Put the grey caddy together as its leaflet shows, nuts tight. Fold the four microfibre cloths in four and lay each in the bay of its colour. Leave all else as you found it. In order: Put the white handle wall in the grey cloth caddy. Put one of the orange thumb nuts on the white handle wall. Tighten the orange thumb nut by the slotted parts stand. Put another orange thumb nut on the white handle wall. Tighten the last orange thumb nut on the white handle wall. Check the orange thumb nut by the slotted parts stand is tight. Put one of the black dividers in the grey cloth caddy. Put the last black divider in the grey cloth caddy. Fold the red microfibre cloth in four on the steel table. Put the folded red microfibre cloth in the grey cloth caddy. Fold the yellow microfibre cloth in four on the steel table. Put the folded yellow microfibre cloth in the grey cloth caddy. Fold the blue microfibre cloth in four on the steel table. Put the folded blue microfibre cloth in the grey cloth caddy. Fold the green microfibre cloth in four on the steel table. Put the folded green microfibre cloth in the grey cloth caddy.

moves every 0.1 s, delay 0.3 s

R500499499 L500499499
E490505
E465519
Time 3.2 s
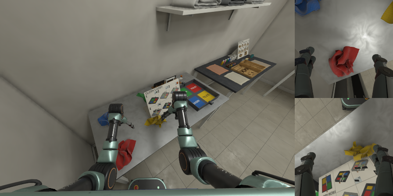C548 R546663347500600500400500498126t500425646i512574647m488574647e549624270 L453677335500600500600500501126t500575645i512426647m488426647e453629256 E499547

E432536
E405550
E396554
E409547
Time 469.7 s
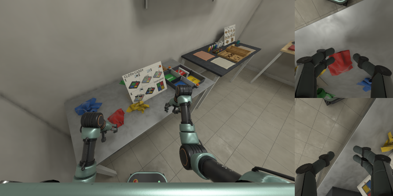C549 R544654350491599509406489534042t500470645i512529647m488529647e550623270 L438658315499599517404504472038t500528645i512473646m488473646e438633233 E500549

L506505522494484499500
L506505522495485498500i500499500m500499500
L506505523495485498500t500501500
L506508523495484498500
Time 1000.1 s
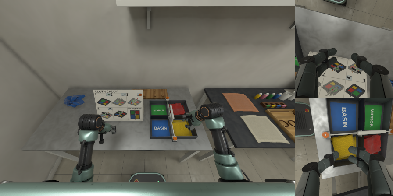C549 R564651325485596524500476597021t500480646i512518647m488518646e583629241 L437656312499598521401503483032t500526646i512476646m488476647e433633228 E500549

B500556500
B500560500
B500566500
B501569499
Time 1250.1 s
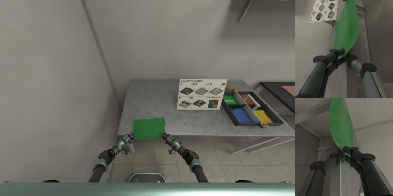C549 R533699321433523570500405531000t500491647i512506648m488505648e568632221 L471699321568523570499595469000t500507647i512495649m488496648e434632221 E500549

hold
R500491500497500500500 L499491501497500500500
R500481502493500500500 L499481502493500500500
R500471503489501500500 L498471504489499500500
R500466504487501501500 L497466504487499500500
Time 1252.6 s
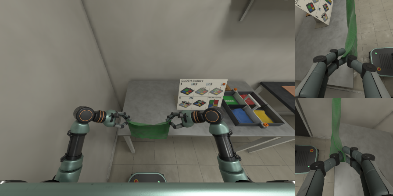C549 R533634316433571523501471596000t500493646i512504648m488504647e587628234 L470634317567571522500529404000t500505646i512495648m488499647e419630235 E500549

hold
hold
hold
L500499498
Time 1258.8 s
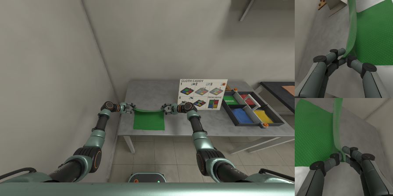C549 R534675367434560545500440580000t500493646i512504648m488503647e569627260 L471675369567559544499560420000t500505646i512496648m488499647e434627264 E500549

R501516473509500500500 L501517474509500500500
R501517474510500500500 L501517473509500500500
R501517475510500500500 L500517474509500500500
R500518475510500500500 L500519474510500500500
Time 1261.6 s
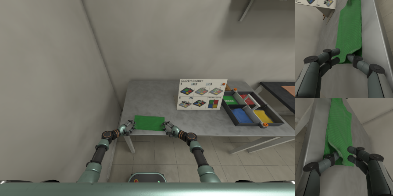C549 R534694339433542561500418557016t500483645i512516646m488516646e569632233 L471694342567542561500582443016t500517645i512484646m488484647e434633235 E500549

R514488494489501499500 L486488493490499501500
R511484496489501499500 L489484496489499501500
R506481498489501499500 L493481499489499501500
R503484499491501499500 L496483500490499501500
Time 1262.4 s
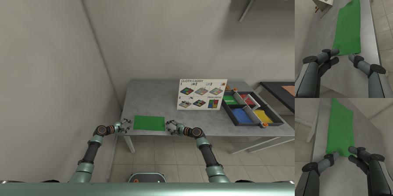C549 R542685336436558550501435576020t500481645i512518646m488518646e577631230 L463685339565558550500565424020t500519645i512482646m488482647e427632232 E500549

R500499499
hold
R499499499t500496500i500505500m500505500 L501500501t500505500i500495500m500495500
R495500501498500499500t500494500i500506500m500506500 L505500505498500499500t500506500i500494500m500494500
R490501504495501499500 L509501511496501499500m500495500
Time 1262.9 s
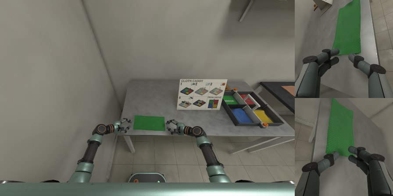C549 R542685336436558550501436577020t500481645i512518646m488518646e577631230 L463684339564559549500564423020t500519645i512482646m488482647e427632232 E500549

R485501507493501499500 L514502518494501499500
R482503508492501499500 L516503522493501499500
R480502508492501498500 L518503523492501499500
R480502507491501498500 L518502522491501499500
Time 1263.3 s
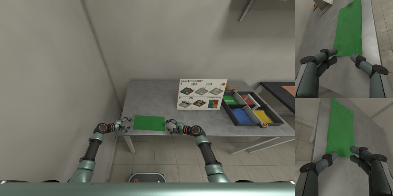C549 R539685337437561548501439579030t500476645i512523646m488523647e574632233 L465685342565560546500561421031t500525645i512477646m488476647e430632239 E500549

R480502507491501498500 L519502522491501499500
R481502508492500499500 L518502522492501499500
R481503508492500499500 L518502523492501499500
R480503508491501498500 L518502523492501499500
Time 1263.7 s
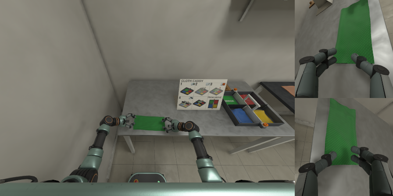C549 R531687340439568541501449586031t500475645i512524646m488524647e565633239 L473687351567564538500551414032t500525645i512476646m488476647e436630253 E500549

R480502508491501498500 L519503523492501499500
R482503508492501498500 L517504521493500499500
R488510505494500499500 L514509516494500499500
R494517501 L508515509
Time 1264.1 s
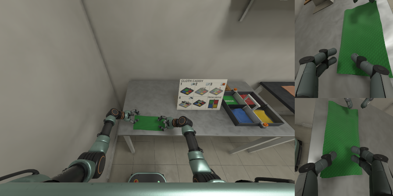C549 R523688344441573533501460592031t500475645i512524646m488524647e557632247 L480688360569566530499541409032t500525645i512476646m488476647e441624269 E500549

R499518499 L504516503499500500500
R500513498 L501514500
R501507499 L499509498
hold
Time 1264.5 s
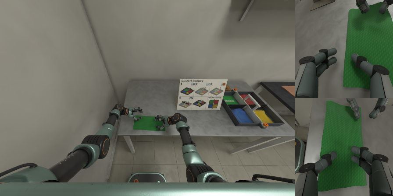C549 R519694345441576527500466594031t500475645i512524646m488524647e555631251 L485693366570567525500535406032t500525645i512476646m488476647e443615282 E500549

hold
hold
hold
Lt500501501
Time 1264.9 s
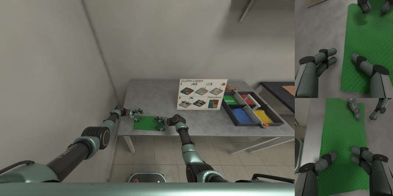C549 R519696346441576528500466594031t500475645i512524646m488524647e555631252 L485697367570567525500535406031t500525645i512476646m488476647e442612286 E500549

R501500500t500499501 L500499497
R502500502 L498499495499501500500
R503500505501501500500t500498501 L496499491
R504501508 L495499489
R504501509 L495499487t500502500
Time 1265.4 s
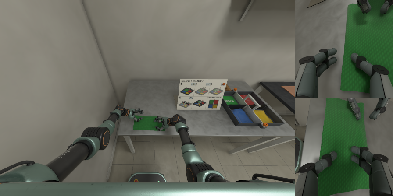C549 R519696346441576528500466594030t500476645i512524646m488524647e555630253 L485697366570567524499534406031t500524645i512476646m488476647e442613286 E500549

R504500509 L495499487
R503501509t500497500 L496499488
R502501510 L497499488
R502501510t500497501 L497499488
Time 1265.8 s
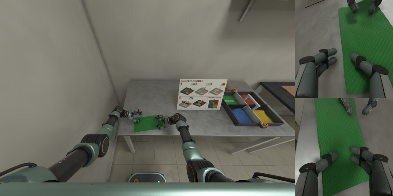C549 R521696350441576528501466594030t500476645i512524646m488524647e557629257 L483697362570568524499534406032t500525646i512476646m488476647e441619278 E500549

R501500510 L498499487
R501500511t500497501 L499499487
R500501511 L500499487
R499501511 L501499487
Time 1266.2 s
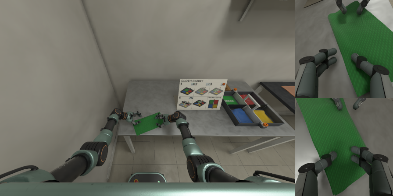C549 R522696353441576528501466594031t500475645i512524646m488524647e557628260 L482697358570568523499534406032t500525645i512476646m488476647e441622273 E500549

R498501510 L502499488500500500500
R497501510 L502499488
R497501510 L503499488
R496501510t500498501 L503500489t500499500
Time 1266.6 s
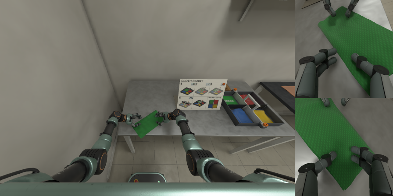C549 R521696358441576528501466594032t500475645i512524646m488524647e557626266 L482697353570568523499534406032t500526646i512476646m488476647e441626266 E500549

R495501510 L504500489
R495501509 L505499489
R494501509 L506499489
R493501509 L506499489
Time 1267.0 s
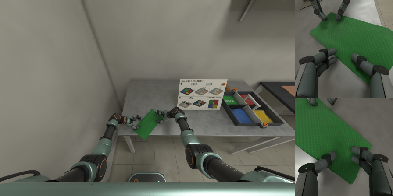C549 R520696363441576528501466594032t500475645i512524646m488524647e557624271 L483697349570568524499534406032t500525646i512476646m488476647e441628261 E500549

R493501508 L507500490
R492501508 L507499491
R492501508 L508499491
R491501507 L508499492
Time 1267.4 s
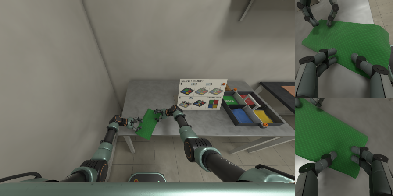C549 R518696367441576528501466594031t500475645i512524646m488524647e555619278 L485697344570568524499534406031t500525645i512476646m488476647e443630255 E500549

R491501507 L509500493
R491501506t500497501 L508499494
R492501504 L507499495
R494501501
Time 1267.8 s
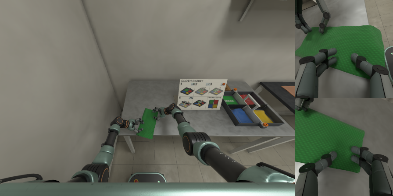C549 R515696371441576528501466594031t500475645i512524646m488524647e554615284 L489697341570568524499534406031t500525645i512476646m488476647e446631252 E500549

L502500498
hold
Rt500496501 L500499499
Lt500501500
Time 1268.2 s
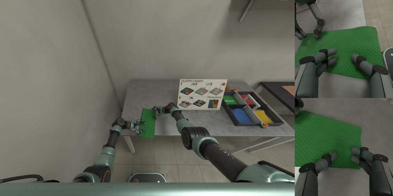C549 R513696372441576528501466594031t500476645i512524646m488524647e553612287 L491697339570568524499534406031t500525645i512476646m488476647e447631250 E500549

L501499499
R498501498500499500500 L502500497500499500500
R497502498 L505500495
R496501497 L507500493
R496502496t500496502 L507499493
L505499494
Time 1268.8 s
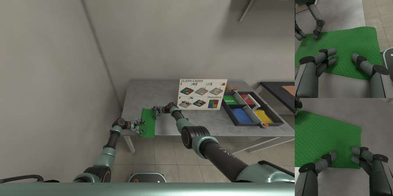C549 R512696372441576528500466594031t500475645i512524646m488524647e553611288 L492697338570568524500534406032t500525645i512476646m488476647e448631249 E500549

R497501496t500495502 L503500496
L502500499
R498502497t500494501
hold
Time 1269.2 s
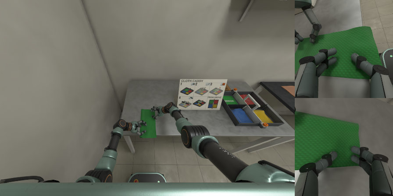C549 R512696372441576528500466594031t500476646i512524646m488524647e552611288 L494697336570568524500534406032t500525645i512476646m488476647e449631247 E500549

hold
hold
R500495497t500488501i500505500m500505500 L499493499t500506500i500495500m500495500
R502487497t500487501 L498486499t500507500
